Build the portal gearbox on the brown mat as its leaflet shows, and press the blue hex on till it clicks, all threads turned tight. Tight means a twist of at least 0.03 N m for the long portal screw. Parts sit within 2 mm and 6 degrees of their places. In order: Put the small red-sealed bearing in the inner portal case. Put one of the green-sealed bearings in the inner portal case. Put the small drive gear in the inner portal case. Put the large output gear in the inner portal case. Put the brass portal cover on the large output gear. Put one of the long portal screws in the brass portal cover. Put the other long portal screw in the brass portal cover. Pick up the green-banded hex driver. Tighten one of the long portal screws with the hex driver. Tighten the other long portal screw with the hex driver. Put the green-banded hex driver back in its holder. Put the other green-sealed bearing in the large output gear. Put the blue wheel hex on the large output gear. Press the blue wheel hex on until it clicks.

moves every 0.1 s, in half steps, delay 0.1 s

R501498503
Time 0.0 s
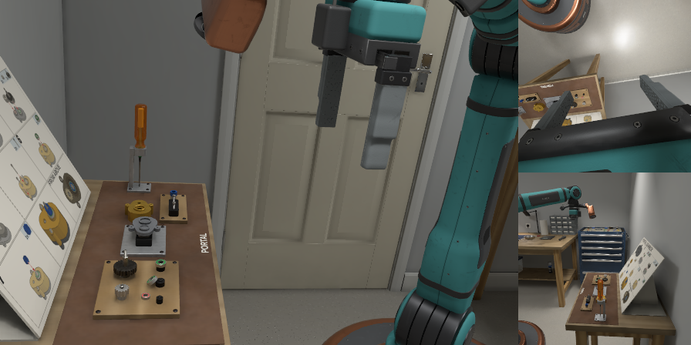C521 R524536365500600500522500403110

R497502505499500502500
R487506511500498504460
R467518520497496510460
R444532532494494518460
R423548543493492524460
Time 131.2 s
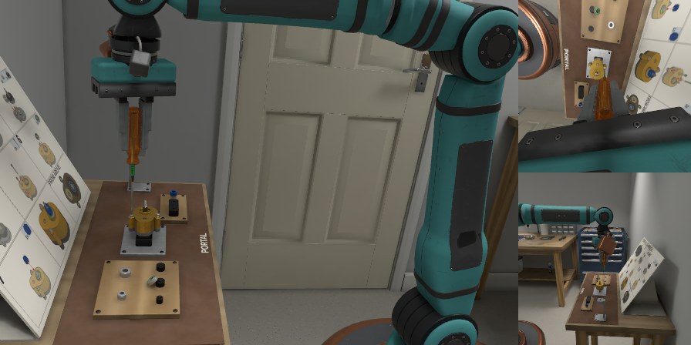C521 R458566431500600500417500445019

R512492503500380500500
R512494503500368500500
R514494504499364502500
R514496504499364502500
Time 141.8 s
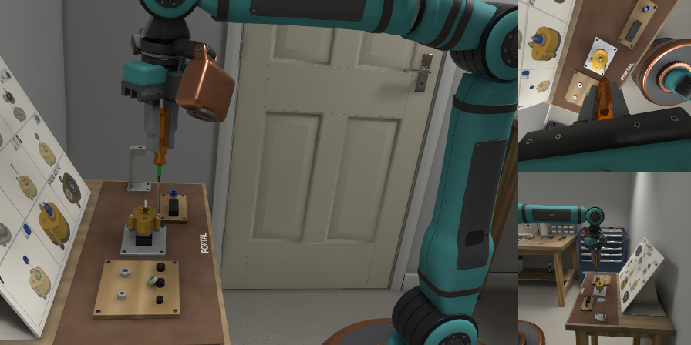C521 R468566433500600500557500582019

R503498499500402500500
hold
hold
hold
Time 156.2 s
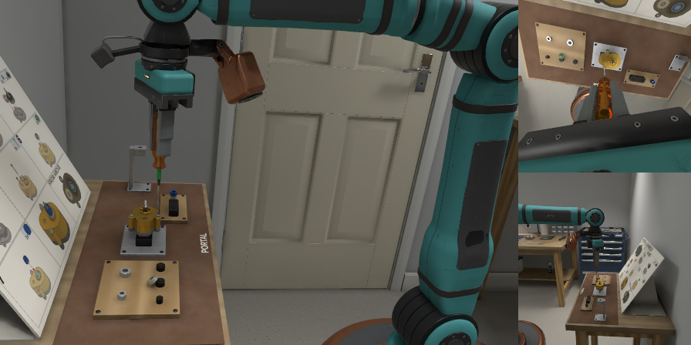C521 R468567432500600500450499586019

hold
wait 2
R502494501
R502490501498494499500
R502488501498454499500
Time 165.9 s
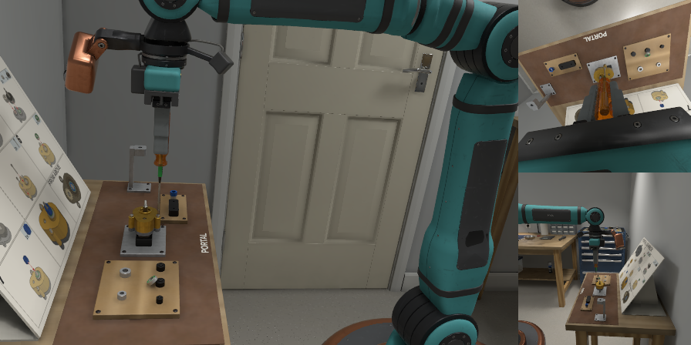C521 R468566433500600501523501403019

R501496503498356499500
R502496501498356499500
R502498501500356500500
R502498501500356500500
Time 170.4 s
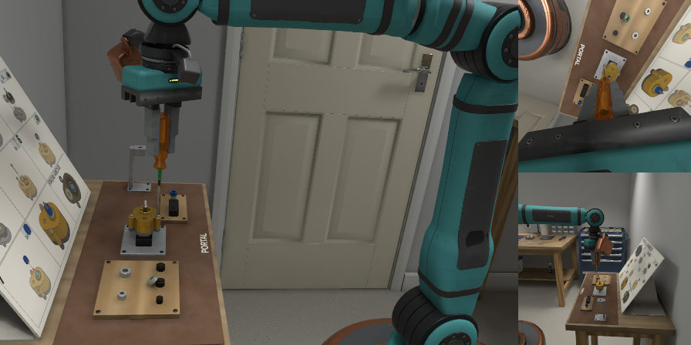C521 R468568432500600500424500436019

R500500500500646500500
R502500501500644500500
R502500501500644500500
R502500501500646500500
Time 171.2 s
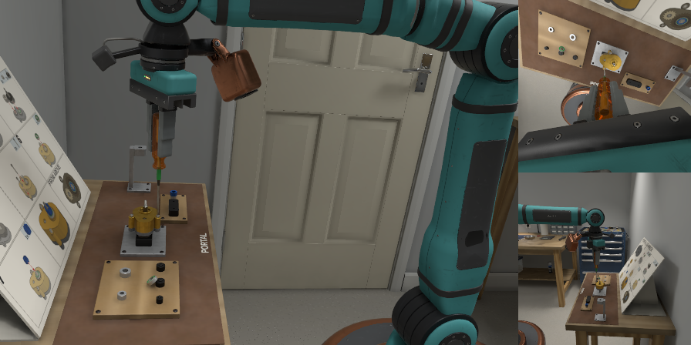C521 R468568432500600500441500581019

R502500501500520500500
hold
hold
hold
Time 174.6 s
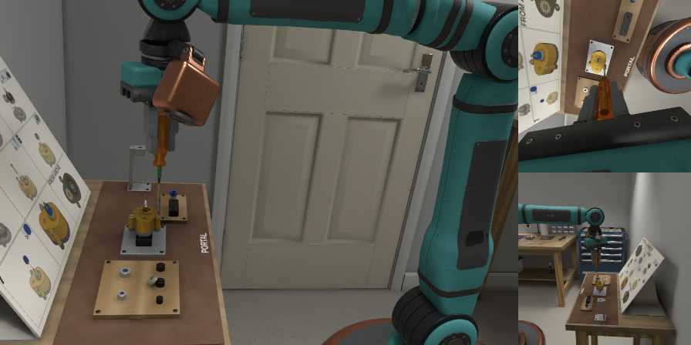C521 R468567433500600500575500566019

hold
hold
hold
hold
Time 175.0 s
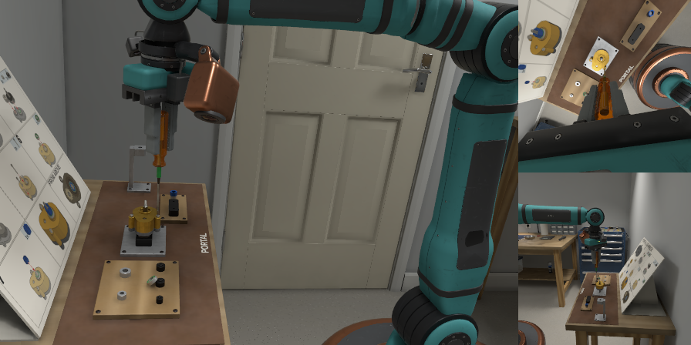C521 R468567433500600500558500581019

R504502500
R505506499
hold
hold
R503500499499500497500
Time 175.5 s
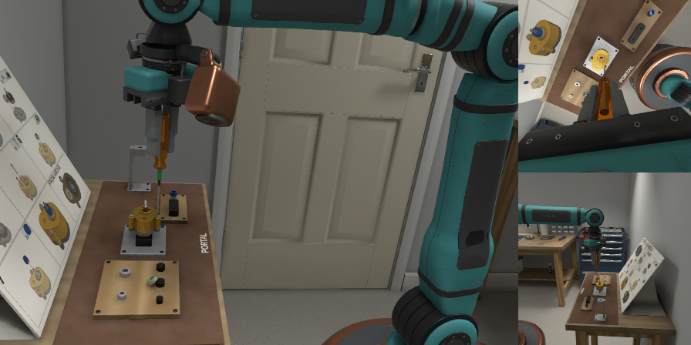C521 R468568433499600500559500581019

hold
hold
hold
R504500500499542497500
R504500500498586499500
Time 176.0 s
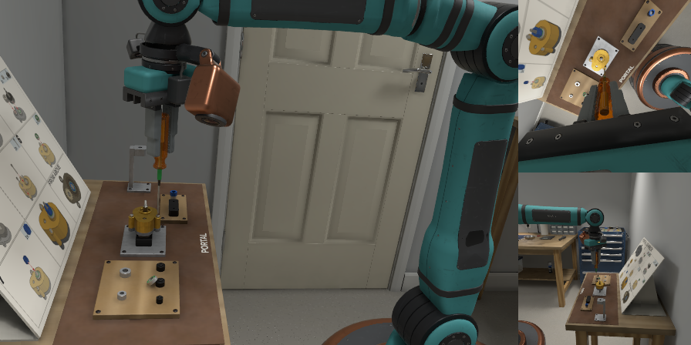C521 R468568433499600500559500581019

R503500502498622499500
R502500501498632499500
R502500501498636499500
R502500501498636499500
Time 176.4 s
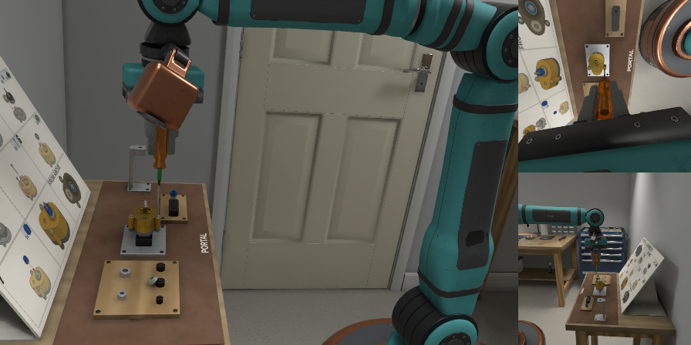C521 R468568433500600500596500528019

R503500502498636499500
R503500502498636499500
R503500502500636500500
R504500500500636500500
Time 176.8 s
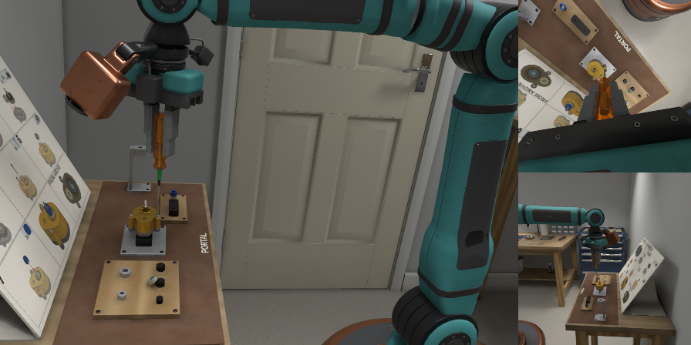C521 R468568433500600500588500453019

R503500499500636500500
R504500500500636500500
R503500499500638500500
R504500500500638500500
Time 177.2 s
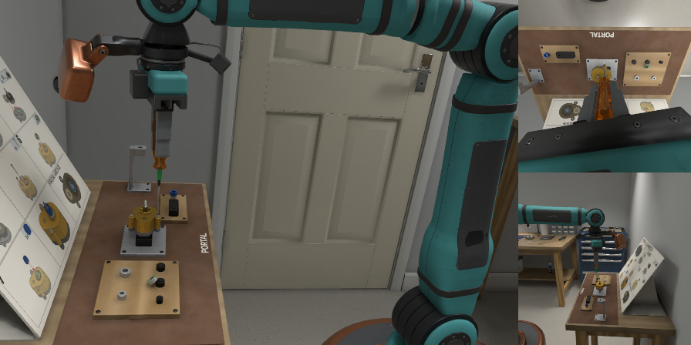C521 R468568433500600500529500404019

R503500499500638500500
R503500499500634500500
R503500499500624500500
R503500499500610500500
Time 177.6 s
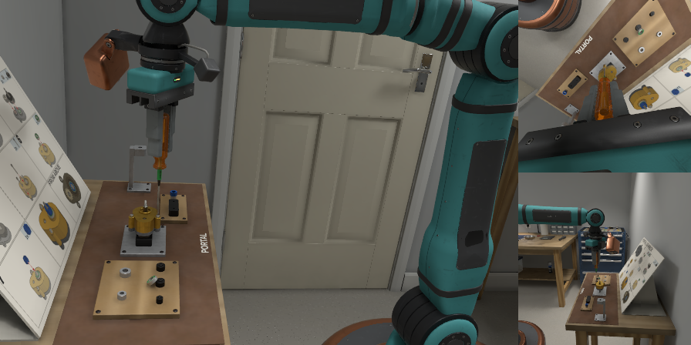C521 R468568433501600500454500411019

R503500499502590501500
R503500499502572501500
R503500499502550501500
R503500499500536500500
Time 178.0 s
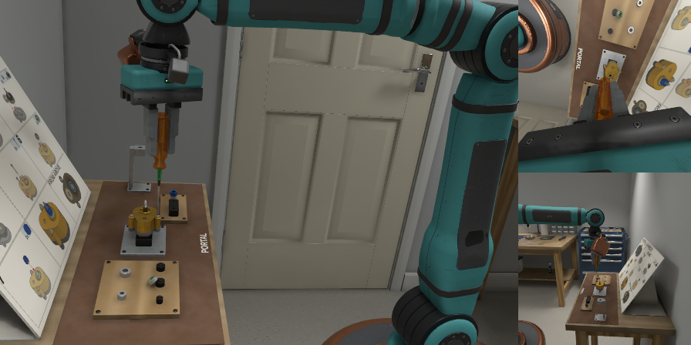C521 R468568433500600500418500443019

R503500499500522500500
hold
hold
hold
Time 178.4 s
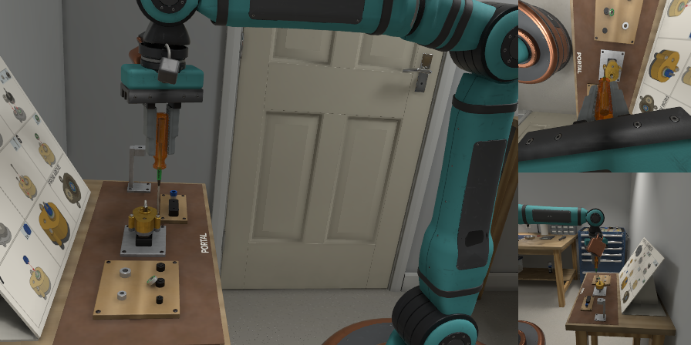C521 R468568433500600500411500454019

hold
R503500499500520500500
R503500499500540500500
R503500499500554500500
R503500499500556500500
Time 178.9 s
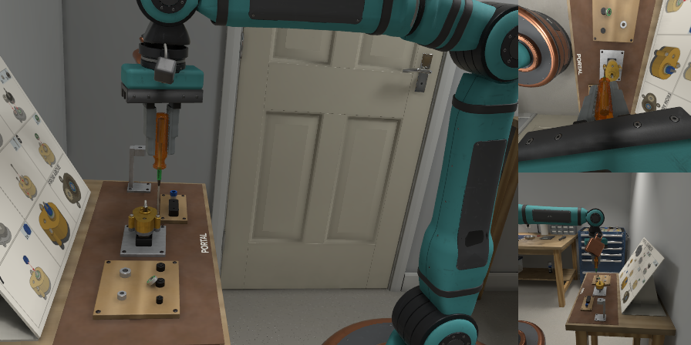C521 R468568433500600500408500461019

R503500499500544500500
R503500499500532500500
R503500499500518500500
hold
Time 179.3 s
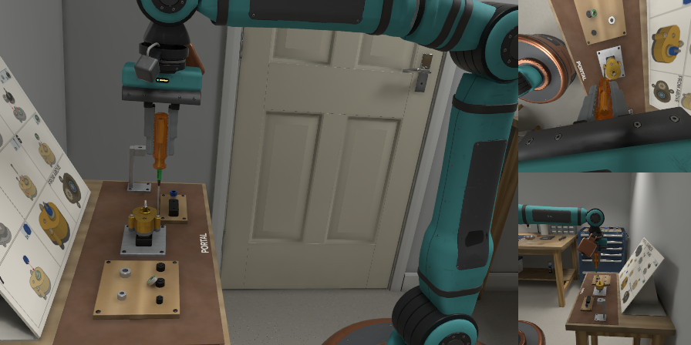C521 R468568433500600500401500486019

hold
hold
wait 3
R503488499
R502474501500498500500
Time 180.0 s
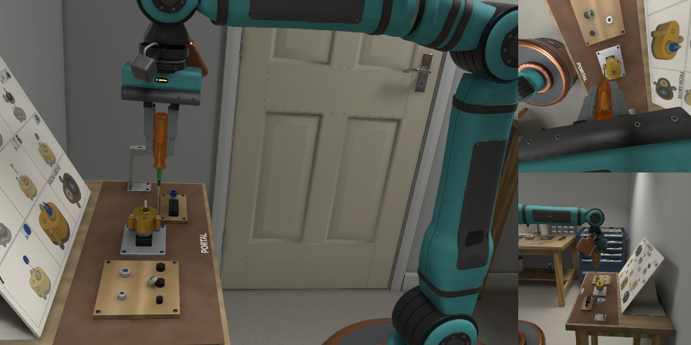C521 R468568433500600500401500490019

R498450511500474500500
R494430526500444500500
R484416551500412500500
R475410574500394500500
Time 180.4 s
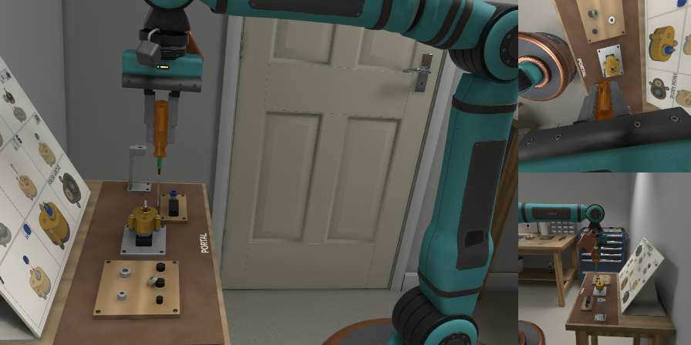C521 R468562434500600500403500478019

R471414592500384500500
R468422602500382500500
R467430606499382502500
R464438609501384503500
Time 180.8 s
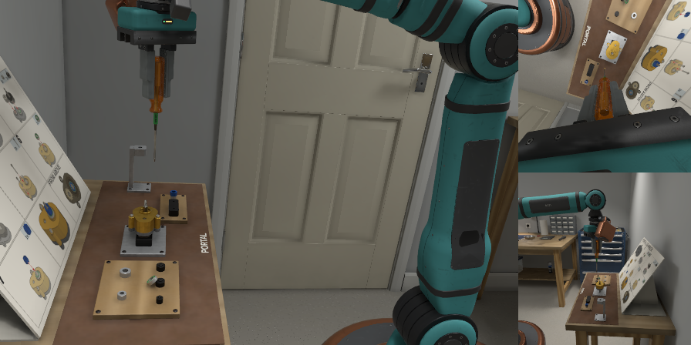C521 R463548447501600500435500424019

R464442611501384503500
R463446613502382501500
R461454617500382500500
R461460617500382500500
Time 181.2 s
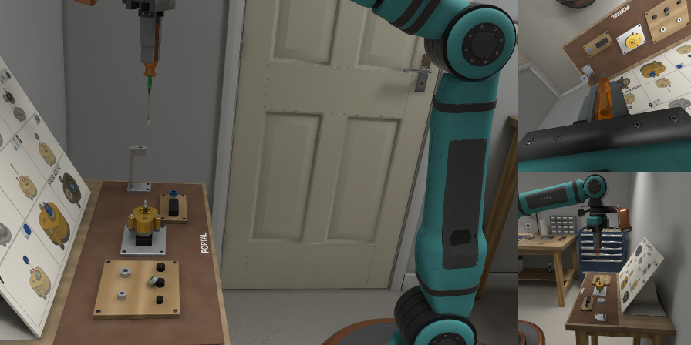C521 R457538466500600500496500400019

R467490603500398500500
R475532578502420501500
R486578547502450501500
R494608522502474501500
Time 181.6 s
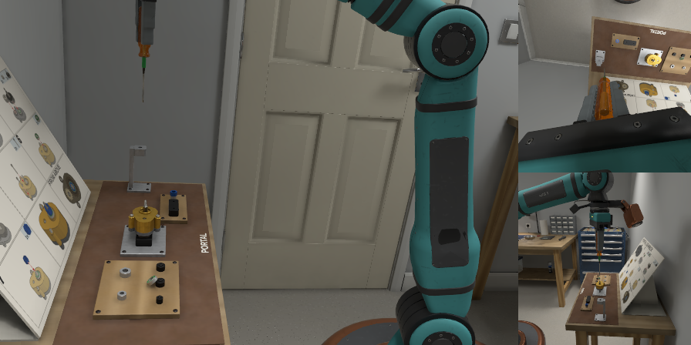C521 R450535483500600499554499416019

R500624507
R502632501
R503626499
R504612498500500500500
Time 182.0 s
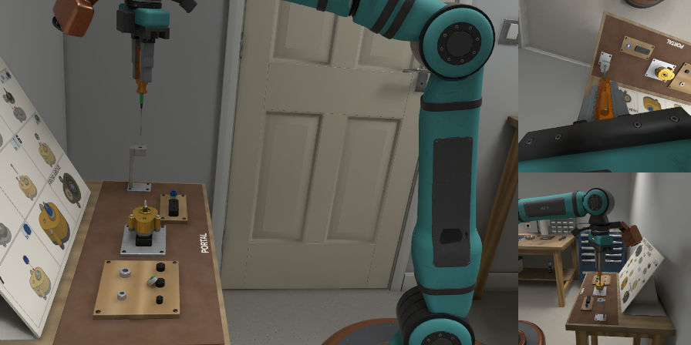C521 R449555486500600500563500422019

R504584498
R504558498
R501534498
R501516498
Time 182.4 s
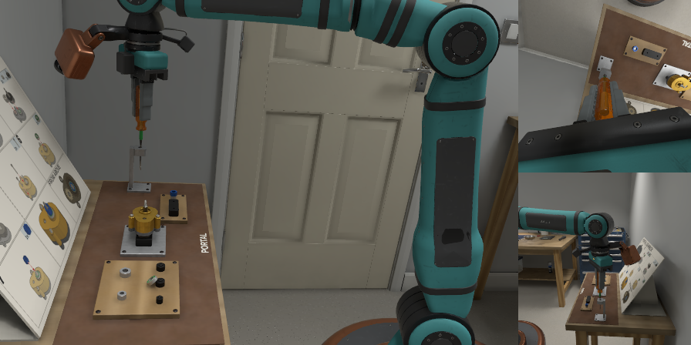C521 R449572486500600500563500422019

R501508498
hold
R503498499
hold
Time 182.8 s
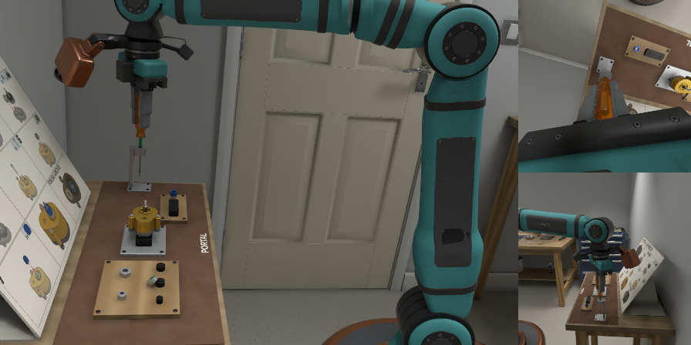C521 R449574486500600500563500422019

hold
hold
hold
R504496498
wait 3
R499502497
R499506497
R499506497
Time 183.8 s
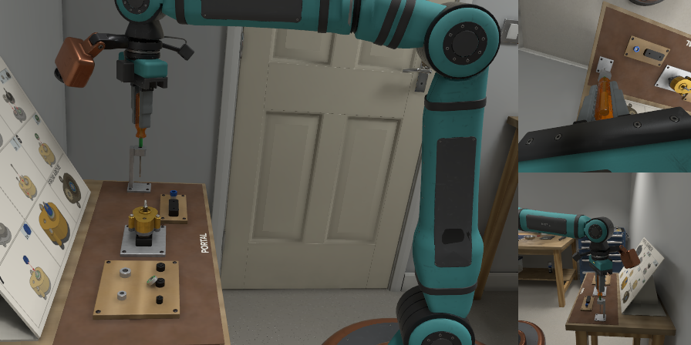C521 R449574486500600500563500422019

hold
hold
hold
R503506499
R504512500
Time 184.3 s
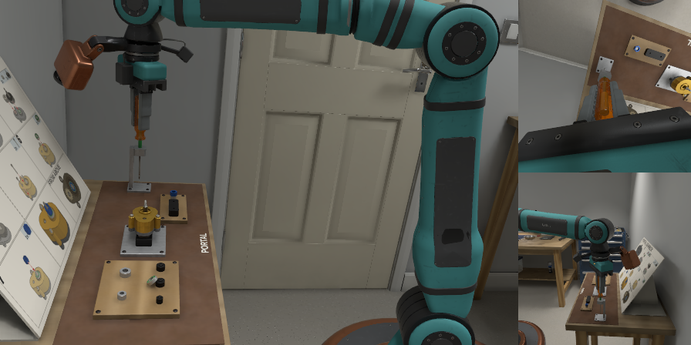C521 R449575486500600500563500422019

R504518500
R503518499
R503514499
R503510499
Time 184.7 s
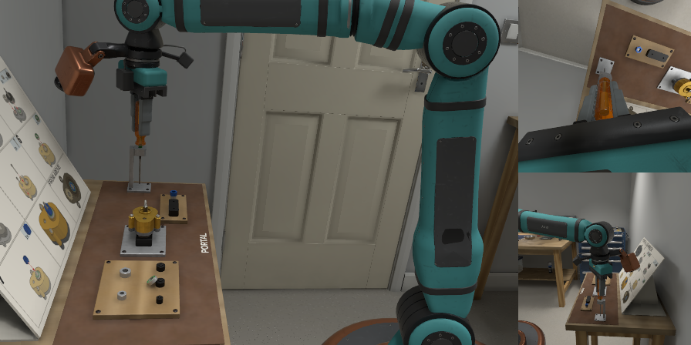C521 R449579486500600500563500422019

hold
hold
hold
R504498498500500500525
hold
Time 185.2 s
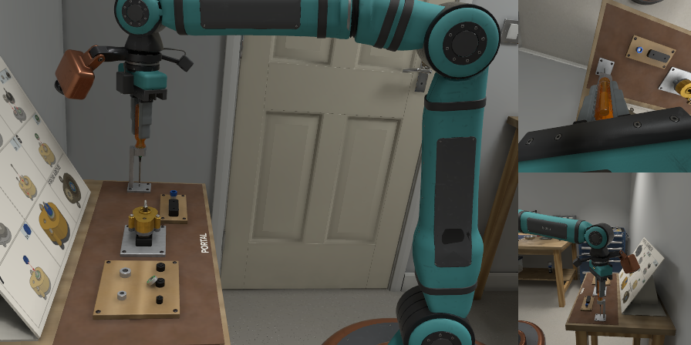C521 R449580486500600500563500422019

hold
hold
R501492498
R501480498
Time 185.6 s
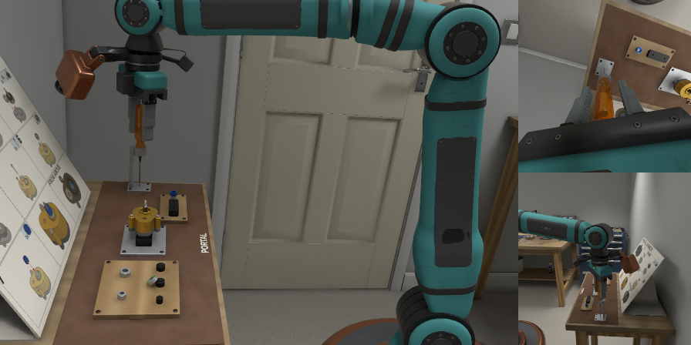C521 R449580486500600500563500422044

R503458499
R503434499
R503408499
R502386497
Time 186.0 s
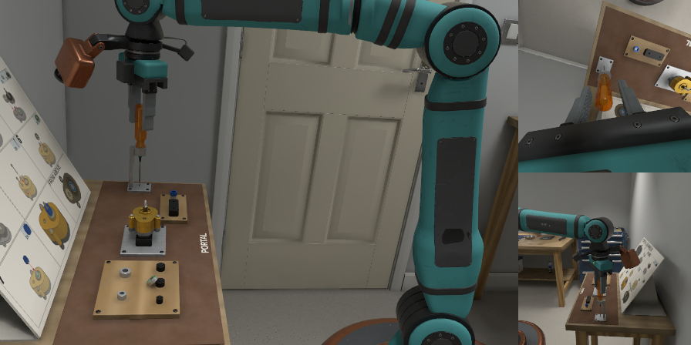C521 R449573486500600500563500422044

R508398470498504499484
R518436430497510498500
R529480392492516498500
R534510371490518497500
